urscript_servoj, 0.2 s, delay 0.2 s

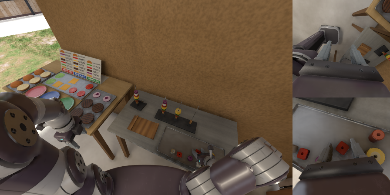R joints 64 51 64 78 120 51 -17, 313 -371 25, 70 8 -71, 13 -99 1, 58. L joints 34 2 -14 147 0 45 -129, 244 309 383, 0 0 -100, 100 -9 0, 60. Torso joints 830. Base. Camera 21 -1 906, 68 1 -73, 1 -100 0
servoj([1.1215, 0.8858, 1.1243, 1.3694, 2.1002, 0.8831, -0.3049]) # right
rq_move(98) # right
servoj([0.5853, 0.0358, -0.2438, 2.5730, 0.0002, 0.7792, -2.2485]) # left
rq_move(92) # left
set_torso([0.830])
set_base([0.000, 0.000, 0.0000])

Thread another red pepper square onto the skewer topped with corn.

servoj([1.1222, 0.8895, 1.1232, 1.3651, 2.1002, 0.8819, -0.3042]) # right
rq_move(147) # right
set_base([0.000, 0.000, 0.0004])
